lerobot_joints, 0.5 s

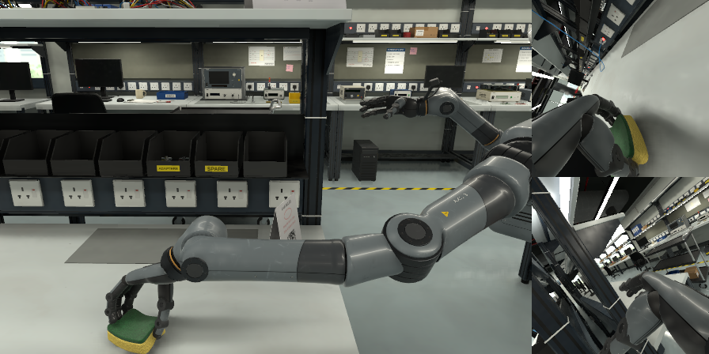R joints 28 58 -1 122 -120 47 -91, 559 -90 343, 36 89 -29, 93 -34 14, 96, tips 17 -13 122, 29 106 124, 6 107 125, -18 107 121. L joints 13 70 10 42 -118 43 147, 508 798 35, -3 39 -92, -95 -31 -10, 72, tips 16 -1 123, 27 -89 125, 6 -90 125, -16 -82 121. Torso joints 524. Camera -110 1066 526, 68 -67 -30, -70 -71 0
{"right_j1.pos": 27.6, "right_j2.pos": 57.9, "right_j3.pos": -1.4, "right_j4.pos": 122.2, "right_j5.pos": -120.3, "right_j6.pos": 47.0, "right_j7.pos": -91.4, "right_grip.pos": 100, "right_thumb_x.pos": 16.8, "right_thumb_y.pos": -12.7, "right_thumb_z.pos": 121.9, "right_index_x.pos": 29.1, "right_index_y.pos": 105.9, "right_index_z.pos": 123.5, "right_middle_x.pos": 5.6, "right_middle_y.pos": 107.0, "right_middle_z.pos": 124.6, "right_ring_x.pos": -18.0, "right_ring_y.pos": 106.8, "right_ring_z.pos": 121.1, "left_j1.pos": 12.6, "left_j2.pos": 70.4, "left_j3.pos": 10.1, "left_j4.pos": 42.1, "left_j5.pos": -117.6, "left_j6.pos": 43.1, "left_j7.pos": 146.9, "left_grip.pos": 75, "left_thumb_x.pos": 16.4, "left_thumb_y.pos": -1.1, "left_thumb_z.pos": 123.0, "left_index_x.pos": 27.4, "left_index_y.pos": -89.2, "left_index_z.pos": 124.9, "left_middle_x.pos": 5.6, "left_middle_y.pos": -89.7, "left_middle_z.pos": 124.7, "left_ring_x.pos": -15.7, "left_ring_y.pos": -82.2, "left_ring_z.pos": 121.0, "t1.pos": 523.7}

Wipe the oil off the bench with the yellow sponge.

{"right_j1.pos": 27.7, "right_j2.pos": 57.8, "right_j3.pos": -1.6, "right_j4.pos": 122.0, "right_j5.pos": -120.3, "right_j6.pos": 47.0, "right_j7.pos": -91.4, "right_grip.pos": 100, "right_thumb_x.pos": 16.8, "right_thumb_y.pos": -12.7, "right_thumb_z.pos": 121.9, "right_index_x.pos": 29.1, "right_index_y.pos": 105.9, "right_index_z.pos": 123.5, "right_middle_x.pos": 5.6, "right_middle_y.pos": 107.0, "right_middle_z.pos": 124.6, "right_ring_x.pos": -18.0, "right_ring_y.pos": 106.8, "right_ring_z.pos": 121.1, "left_j1.pos": 18.3, "left_j2.pos": 68.8, "left_j3.pos": 10.7, "left_j4.pos": 31.2, "left_j5.pos": -114.7, "left_j6.pos": 40.9, "left_j7.pos": 135.6, "left_grip.pos": 60, "left_thumb_x.pos": 17.0, "left_thumb_y.pos": -7.0, "left_thumb_z.pos": 123.8, "left_index_x.pos": 27.3, "left_index_y.pos": -85.8, "left_index_z.pos": 125.1, "left_middle_x.pos": 5.6, "left_middle_y.pos": -86.7, "left_middle_z.pos": 124.4, "left_ring_x.pos": -16.1, "left_ring_y.pos": -82.0, "left_ring_z.pos": 121.0, "t1.pos": 523.7}
